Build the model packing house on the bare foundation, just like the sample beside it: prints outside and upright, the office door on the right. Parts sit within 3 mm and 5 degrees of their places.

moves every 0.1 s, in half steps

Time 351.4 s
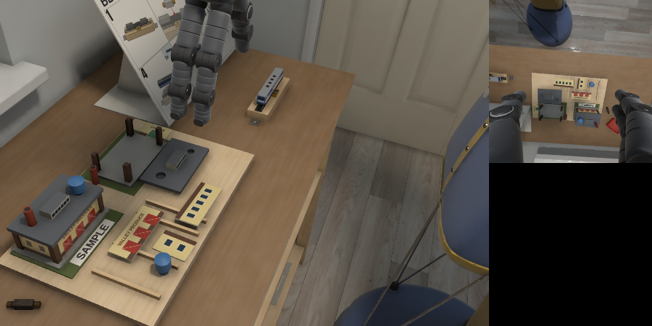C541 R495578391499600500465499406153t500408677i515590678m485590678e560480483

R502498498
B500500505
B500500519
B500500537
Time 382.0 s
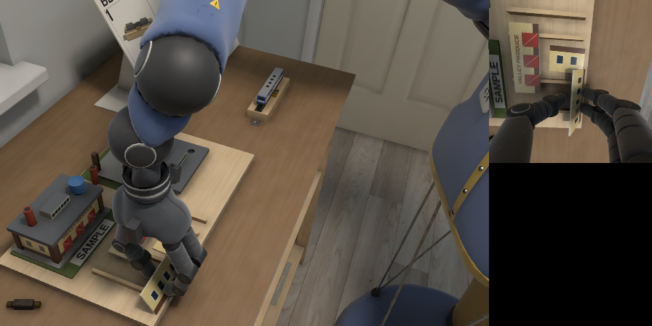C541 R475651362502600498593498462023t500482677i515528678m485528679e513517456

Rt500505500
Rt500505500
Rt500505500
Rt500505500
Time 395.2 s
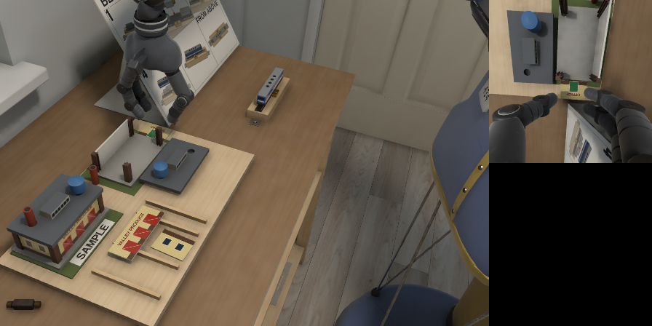C541 R463643455499600499407499536046t500466676i515533678m485534678e535499519

R498508500
R496520502
R492530503500502498500
R492532503
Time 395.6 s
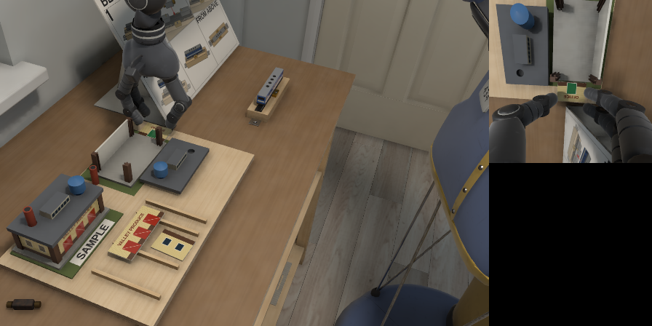C541 R461648455500600499407500537046t500466676i515533678m485534678e533502519

R496528502
R500520500
hold
R502500498
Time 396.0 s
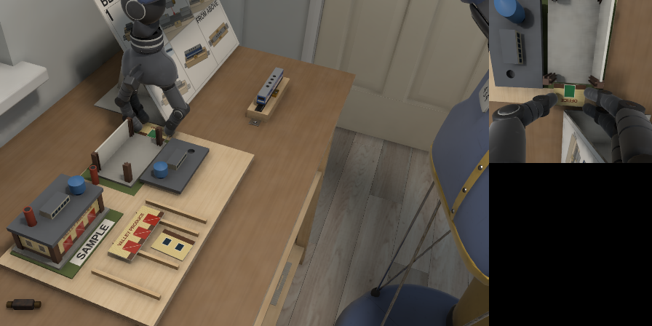C541 R461651456500600499407500537046t500466676i515533678m485534678e531505519

hold
hold
Rt500504500i500496500m500496500
Ri500495500
Rt500504500i500495500m500496500
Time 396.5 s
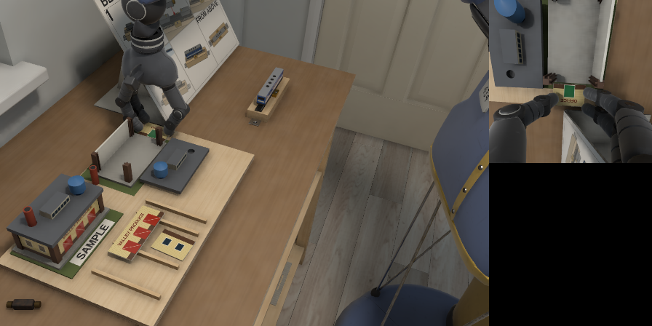C541 R461652456500600499407500537043t500467676i515532678m485532678e531505519

Rt500504500i500495500m500496500
Rt500499500i500495500m500496500
Ri500495500m500496500
Ri500494500m500501500
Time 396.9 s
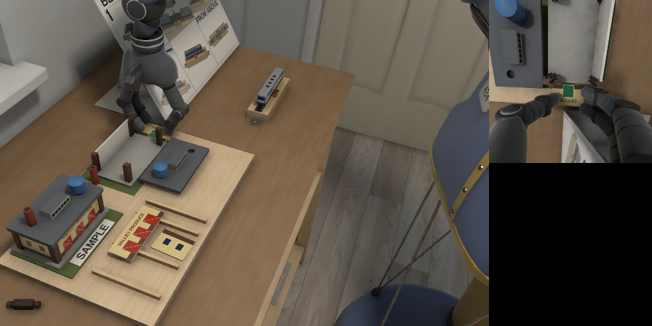C541 R461651456500600499407500537037t500468677i515527678m485527678e531505519

Rt500503500i500499500m500499500
Rt500507499i500497499m500498500
Rt500510498i500495498m500495499
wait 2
R502486498
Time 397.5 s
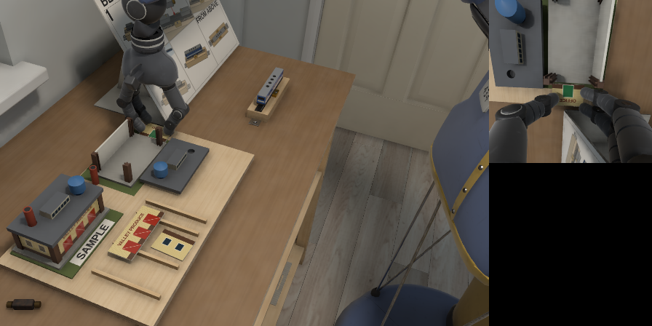C541 R461651456500600499407500537037t500468677i515527678m485527678e531505519

R502472498
R500468498
R500472498e509486491
R502482498
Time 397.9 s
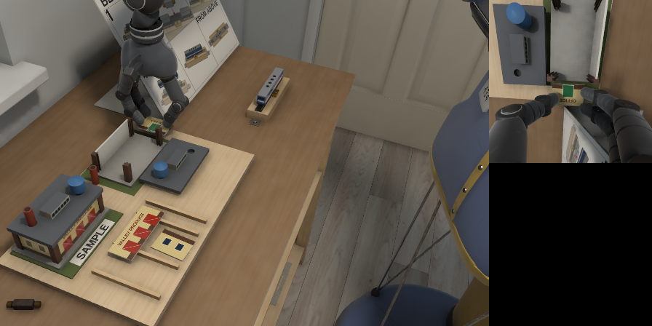C541 R461646456500600499407500537037t500468677i515527678m485527678e533501518

R502488498
R502492498
R500492498
hold
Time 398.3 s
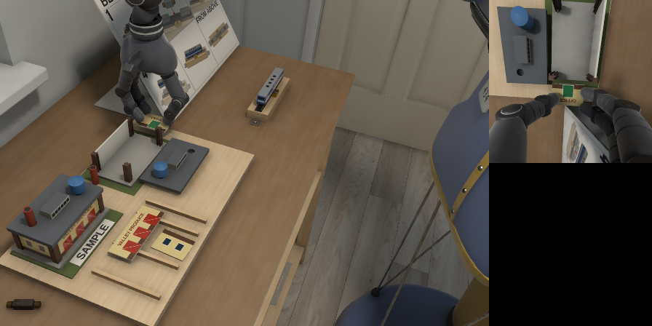C541 R461645456500600499407500537037t500468677i515527678m485527678e534500518

hold
hold
R502480498
R504458496502504500500
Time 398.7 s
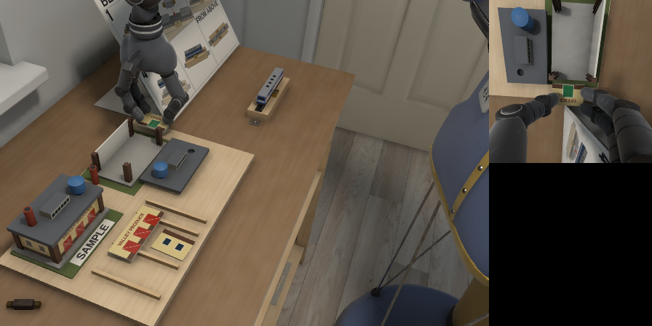C541 R461644456500600499407500537037t500468677i515527678m485527678e535500518

R507432488502518500500e515488513
R510420479500536500500e512500527
R510436471500558500500e503508520
R513464465500574500500e494506498
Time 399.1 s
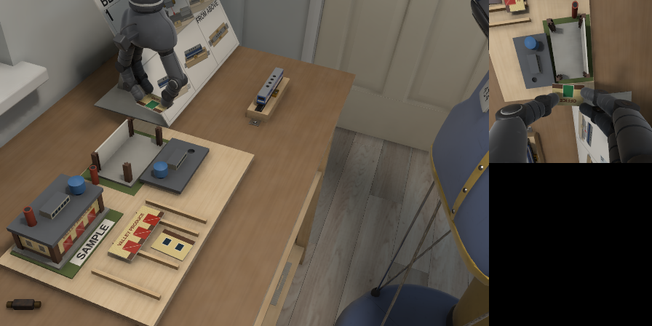C541 R462630452499600499419500559037t500468677i515527678m485527678e538498522

R513484457502582500500e487506487
R516492453502586500500e483514491
R518498453500588500500e478524496
R519500457500590500500
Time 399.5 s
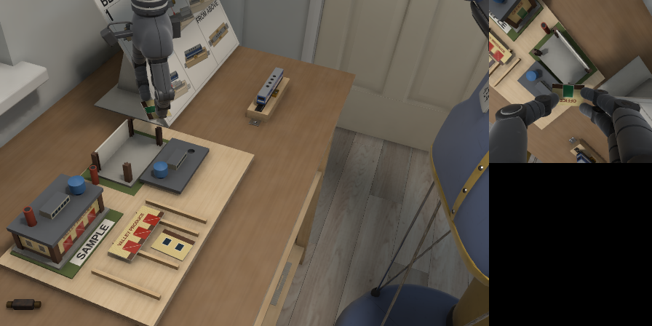C541 R465628443499600500469500595037t500468677i515527678m485527678e535500520

R517498457500588500500
R517498455500588500500
R517498455500588500500e475526492
R517498455500588500500e477522488
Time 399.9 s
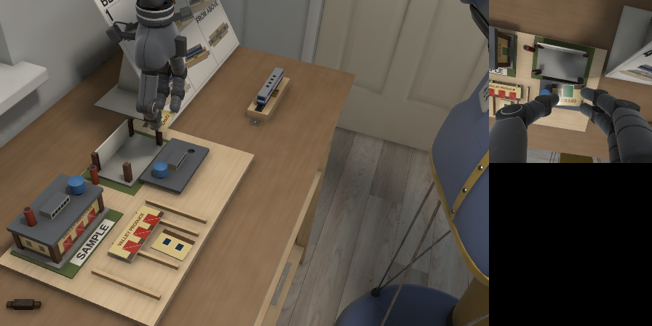C541 R468628436499600500525500597037t500468677i515527678m485527678e531505519

R515498455500588500500e477524488
R515498455500588500500e475528488
R517498455500590500500e475528486
R517498455500590500500e475526484
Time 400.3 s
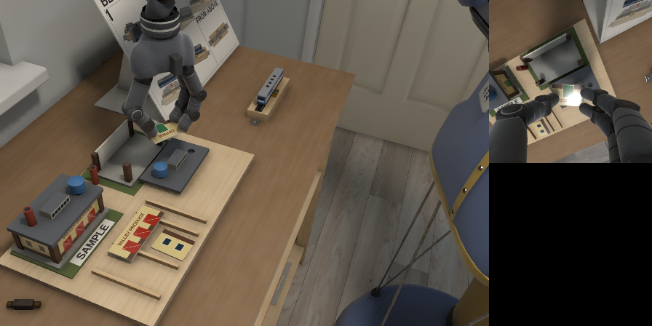C541 R472628425499600500584501555037t500468677i515527678m485527678e526509516

R517498455500588500500e475526484
R517498455500588500500e475526482
R517498455500588500500e475526480
R517498455500588500500e476526478
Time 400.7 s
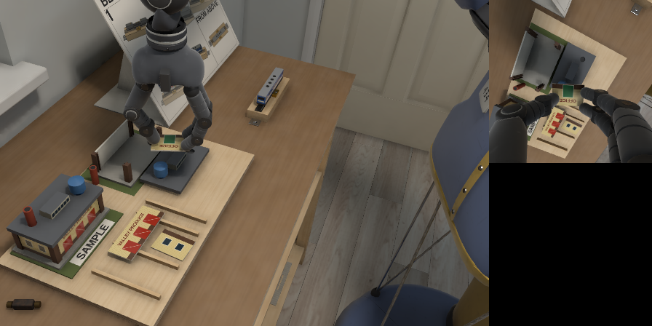C541 R475628417499600500600501501037t500468677i515527678m485527678e522514512

R515496455500588500500e478524476
R517498455500590500500e478524476
R517498455500590500500e478524476
R517498455500588500500e478524474
